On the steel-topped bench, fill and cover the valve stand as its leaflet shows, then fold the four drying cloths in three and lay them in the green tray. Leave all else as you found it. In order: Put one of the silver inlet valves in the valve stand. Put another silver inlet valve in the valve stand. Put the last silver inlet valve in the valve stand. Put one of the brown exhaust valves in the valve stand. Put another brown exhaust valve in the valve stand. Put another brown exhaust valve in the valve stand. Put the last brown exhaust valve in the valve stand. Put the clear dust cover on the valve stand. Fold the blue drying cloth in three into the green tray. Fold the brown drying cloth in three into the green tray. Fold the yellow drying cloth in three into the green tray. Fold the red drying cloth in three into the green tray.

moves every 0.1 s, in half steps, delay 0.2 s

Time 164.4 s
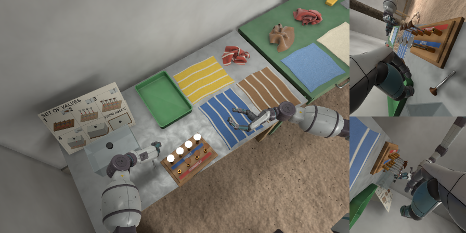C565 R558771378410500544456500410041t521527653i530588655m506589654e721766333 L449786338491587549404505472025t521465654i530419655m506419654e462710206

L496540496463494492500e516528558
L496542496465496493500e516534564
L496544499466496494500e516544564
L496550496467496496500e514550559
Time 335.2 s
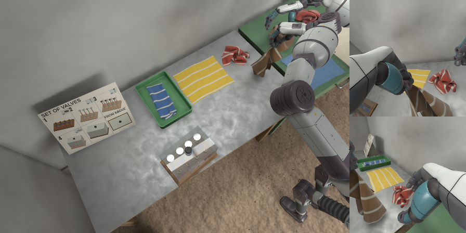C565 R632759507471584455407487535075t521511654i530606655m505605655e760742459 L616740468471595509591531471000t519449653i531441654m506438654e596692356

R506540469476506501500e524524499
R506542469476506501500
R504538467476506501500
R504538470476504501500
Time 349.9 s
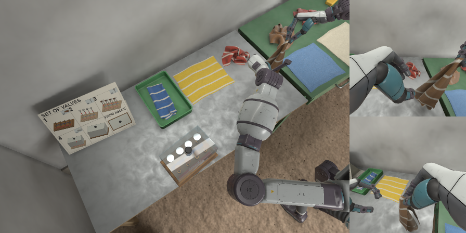C565 R628722458456580460438505578000t521551654i527565655m506561655e780706451 L596746431553575540561499421038t521471653i530413655m506413655e551730278

R494470497516488490500 L489520466511518480500
R494472497514490491500 L490516470510516482500
R497476497513490493500 L493514476508514486500
R499482499508492494500e483500503 L494510483507512490500
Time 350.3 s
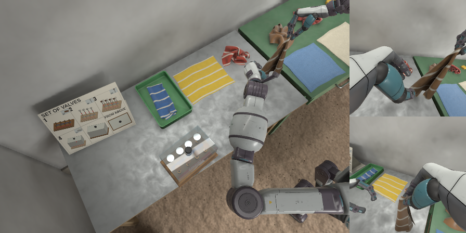C565 R628716458466587466432502573000t521551654i527565655m506561655e775702451 L594749424567564537550498413038t521471653i530413655m506413655e551738268

R500488500504496496500e486510506 L497508489506508492500
R499494501503498497500 L499504496
hold
hold
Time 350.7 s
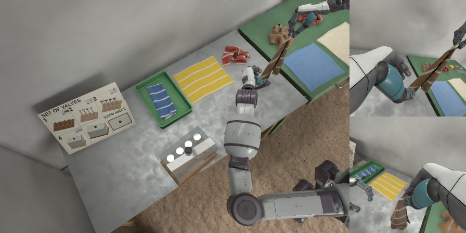C565 R628713458470590469429500570000t521551654i527565655m506561655e772702451 L594750421574558535544500410038t521471653i530413655m506413655e551742265

hold
L500500500
hold
hold
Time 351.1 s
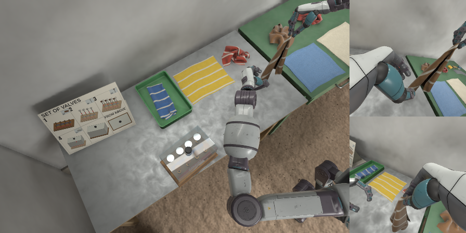C565 R628713458471591470428500570000t521551654i527565655m506561654e772702451 L594750420574557535543499410038t521471653i530413655m506413655e551742265

hold
hold
hold
hold
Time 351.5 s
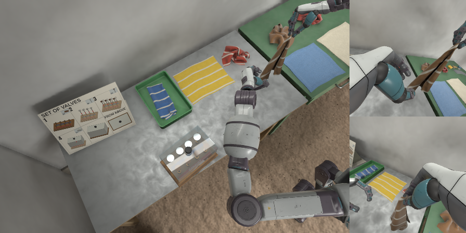C565 R627713458471591470428500570000t521551654i527565655m506561654e772702451 L594750420574557535543499410038t521471653i530413655m506413655e551742265

hold
hold
hold
hold
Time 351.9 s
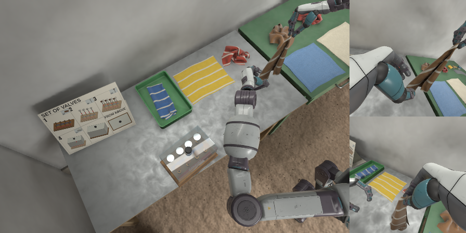C565 R627713458471591470428500570000t521551654i527565655m506561654e772702451 L594750421574557535543499410038t521471653i530413655m506413655e551742265

hold
hold
hold
hold
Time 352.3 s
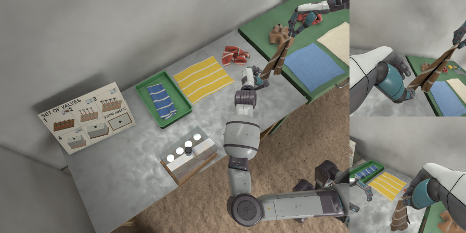C565 R627713458471591470428500570000t521551654i527565655m506561654e772702451 L594750420574557535543499410038t521471653i530413655m506413655e551742265

hold
hold
hold
hold
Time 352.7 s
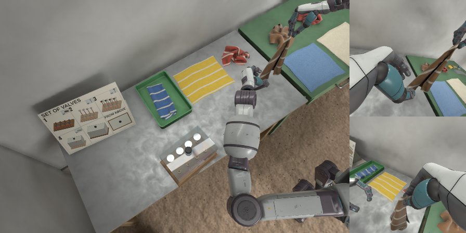C565 R627713458471591470428500570000t521551654i527565655m506561654e772702451 L594750420574557535543499410038t521471653i530413655m506413655e551742265

hold
hold
hold
hold
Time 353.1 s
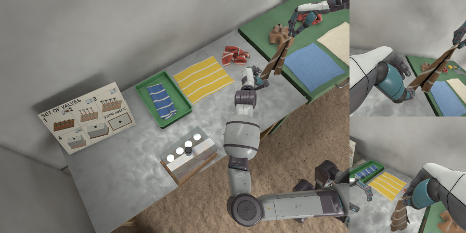C565 R627713458471591470428500570000t521551654i527565655m506561654e772702451 L594750420574557535543499410038t521471653i530413655m506413655e551742265

hold
hold
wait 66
R499500499501496501500
R499498499507492501500
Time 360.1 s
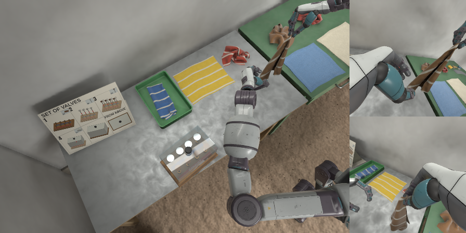C565 R627713458471591470428500570000t521552654i527565655m506561654e772702451 L594750420574557535543499410038t521471653i530413655m506413655e551742265

R499498499510488501500
R500496497514486500500
R499498496517482500500
R497496494521478501500
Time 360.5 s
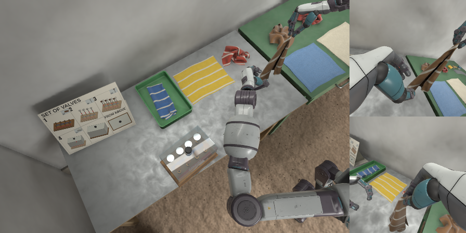C565 R627713457472592473424495564000t521551654i527565655m506561654e772702451 L594750421574557535543499410038t521471653i530413655m506413655e551742265

R497496497521476501500
R499494496521474501500
R499494496521474501500
R497496494521474501500e501504501
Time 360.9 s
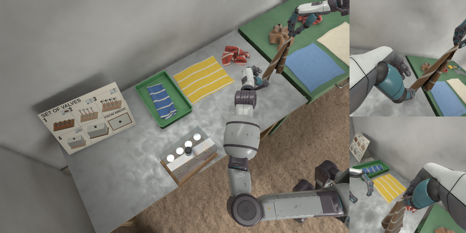C565 R627712457475595483414486550000t520552654i527565655m506561654e771704452 L594750420574557535543499410038t521471653i530413655m506413655e551742265

R499496496521476501500
R499496496521476501500
R499496496523476503500
R499498496521474501500
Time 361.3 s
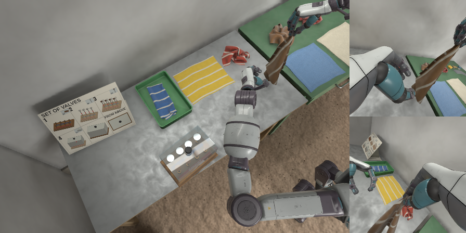C565 R627711457476597494408479532000t520552654i527565655m506561654e771705452 L594750420574557535543499410038t521471653i530413655m506413655e551742265

R499496496523474500500
R499496496523476500500
R499498496521476501500e500500500
R499498496521476501500
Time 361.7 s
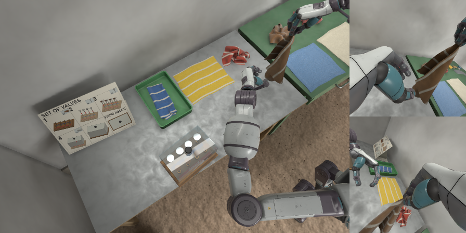C565 R626710456475597505404475511000t520552654i527565655m506561654e770706453 L594750421574557535543499410038t521471653i530413655m506413655e551742265

R500496497523476503500
R500496494521474501500
R501498496521474501500
R499498496523476500500
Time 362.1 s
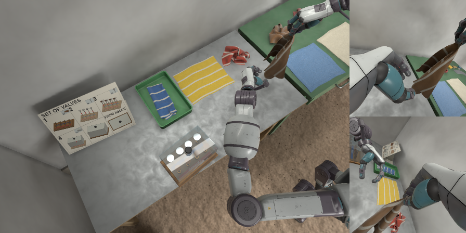C565 R626710456472595516404473491000t520552654i527565655m506561654e771707453 L594750420574557535543499410038t521471653i530413655m506413655e551742265

R499498496523476500500
R499496496521476501500
R500498497520478500500
R501498499518480501500
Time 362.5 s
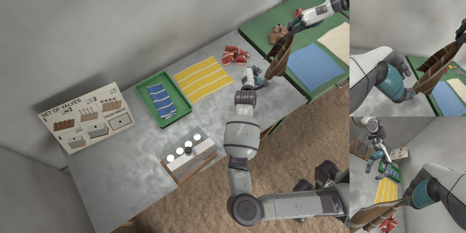C565 R626709455468591526407476471000t520552654i527565655m506561654e770710454 L594750420574557535543499410038t521471653i530413655m506413655e551742265

R500498497517482500500
R500498497514484500500e500500500
R500498497511486500500
R501498499508488500500
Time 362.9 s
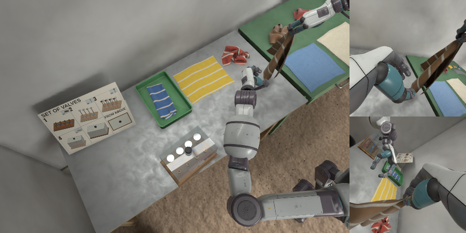C565 R626708455464588532412480456000t520552654i527565655m506561654e769711454 L594750421574557535543499410038t521471653i530413655m506413655e551742265

R500500500506492500500
R500500500506494500500
hold
hold
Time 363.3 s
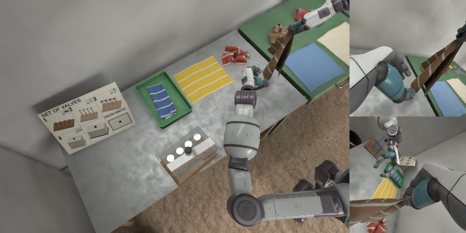C565 R626708455462586534415482450000t520552654i527564655m506561654e769711454 L594750421574557535543499410038t521471653i530413655m506413655e551742265

hold
hold
hold
hold
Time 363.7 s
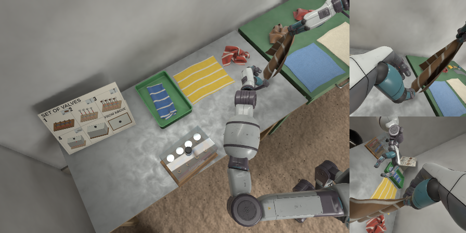C565 R626708455462586535416483449000t520552654i527564655m506561654e769711454 L594750420574557535543499410038t521471653i530413655m506413655e551742265

hold
hold
hold
hold
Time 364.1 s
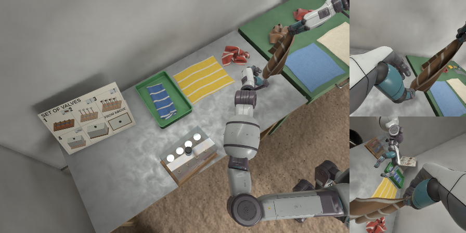C565 R626708455462586535416483449000t520552654i527564655m506561654e769711454 L594750420574557535543499410038t521471653i530413655m506413655e551742265

hold
hold
hold
hold
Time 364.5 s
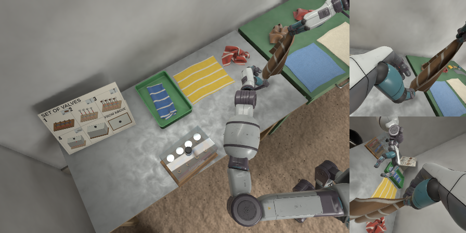C565 R626708455462586535416483449000t520552654i527564655m506561654e769711454 L594750421574557535543499410038t521471653i530413655m506413655e551742265

hold
hold
hold
hold
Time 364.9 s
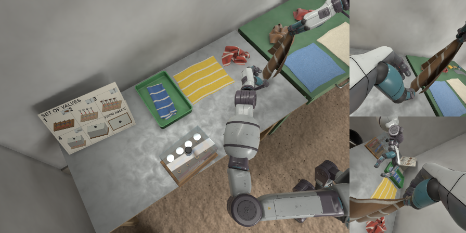C565 R626708455462586535416483449000t520552654i527564655m506561654e769711454 L594750420574557535543499410038t521471653i530413655m506413655e551742265

hold
hold
hold
hold
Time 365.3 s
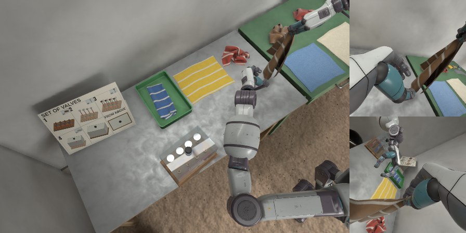C565 R626708455462586535416483449000t520552654i527564655m506561654e769711454 L594750420574557535543499410038t521471653i530413655m506413655e551742265

hold
hold
hold
hold
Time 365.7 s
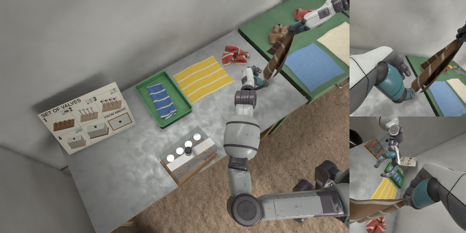C565 R626708455462586535416483449000t520552654i527564655m506561654e769711454 L594750420574557535543499410038t521471653i530413655m506413655e551742265

hold
hold
hold
hold
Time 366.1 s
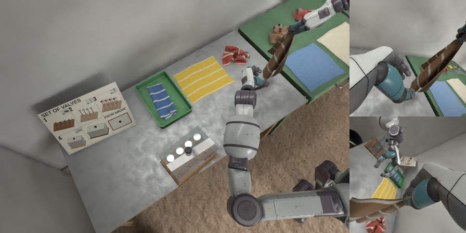C565 R626708455462586535416483449000t520552654i527564655m506561654e769711454 L594750420574557535543499410038t521471653i530413655m506413655e551742265

hold
hold
hold
hold
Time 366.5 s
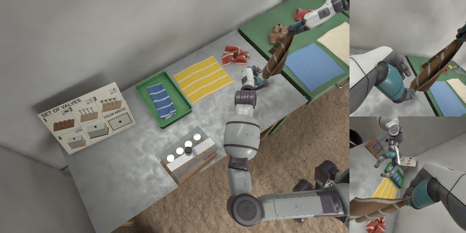C565 R626708455462586535416483449000t520552654i527564655m506561654e769711454 L594750420574557535543499410038t521471653i530413655m506413655e551742265

hold
hold
hold
hold
hold
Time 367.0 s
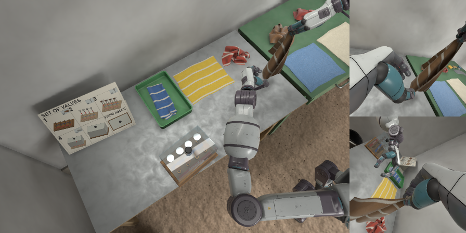C565 R626708455462586535416483449000t520552654i527564655m506561654e769711454 L594750420574557535543499410038t521471653i530413655m506413655e551742265

hold
hold
hold
hold
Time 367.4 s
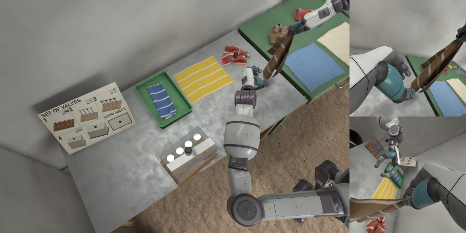C565 R626708455462586535416483449000t520552654i527564655m506561654e769711454 L594750420574557535543499410038t521471653i530413655m506413655e551742265

hold
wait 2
Lt500499500
L504508501499498496500
L507516504499496493500t500493499i500504499m500502499
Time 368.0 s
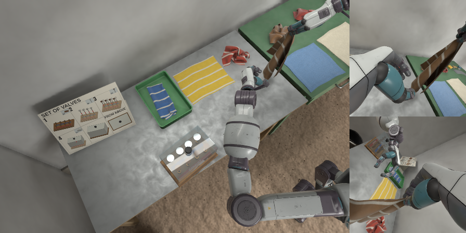C565 R626708455462586535416483449000t520552654i527564655m506561654e769711454 L594750420574557535543499410038t521471653i530413655m506413655e551742265

L513526507499492490500t500498500i500501500m500502500
L514532508499488487500t500498500i500502500m500501500e500500494
L516536510497486486500t501492498i500505499m500503499
L517536511497488486500t500500501i500502500m500501500
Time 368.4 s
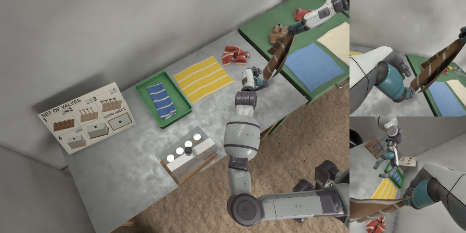C565 R626708455462586535416483449000t520552654i527564655m506561654e769711454 L595754422575554538547496412032t522467653i530415654m506415654e551743265

L518536513497488486500t500495499i500503499m500502499
L521538513497486486500t499505501i500498501m500500501
L524538513497486486500
L527536515497486486500
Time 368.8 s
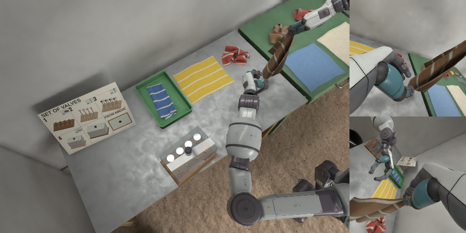C565 R626708455462586535416483449000t520552654i527564655m506561654e769712454 L599761424577547543554489416026t522464653i530418654m506416654e551744265

L530538518497488486500
L531536523499488487500
L534536523499488487500
L534534523499488487500e500520528
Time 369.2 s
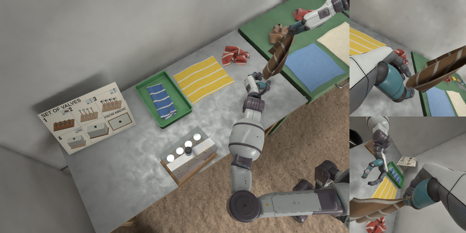C565 R626708455462586535416483449000t520552654i527564655m506561654e769712454 L604768428577540550560482422031t521468653i530416655m506416655e551747269

L531530520499490490500
L527522518499492493500
L518518513499494493500
L514512508500496494500
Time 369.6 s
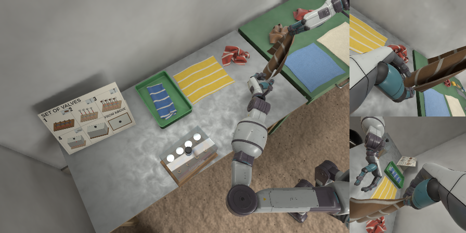C565 R626708455462586535416483449000t520552654i527564655m506561654e769711454 L611774432576535555564477427031t521468653i530416655m506416655e551751274

L507508504
hold
hold
hold
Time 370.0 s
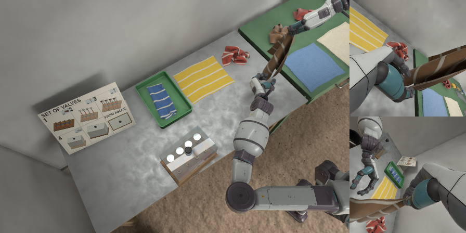C565 R626708455462586535416483449000t520552654i527564655m506561654e769711454 L613776434576533557565475428031t521468653i530416655m506416655e551754276

hold
hold
hold
hold
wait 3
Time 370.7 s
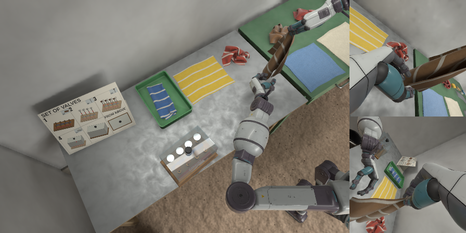C565 R626708455462586535416483449000t520552654i527564655m506561654e769711454 L613776434576533557565475428031t521468653i530416655m506416655e551754276

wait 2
L506502506
L514506511
L523510517
L528512523
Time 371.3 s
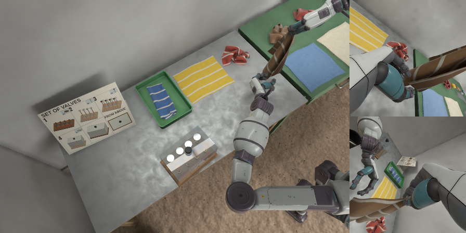C565 R626708455462586535416483449000t520552654i527564655m506561654e769711454 L614776435576533557565475428031t521468653i530416655m506416655e551755277

L531512525e504516538
L528514525t500498500i500502500m500502500e504516535
L524510521t500496500e504514530
L520510517t500499500e503512523
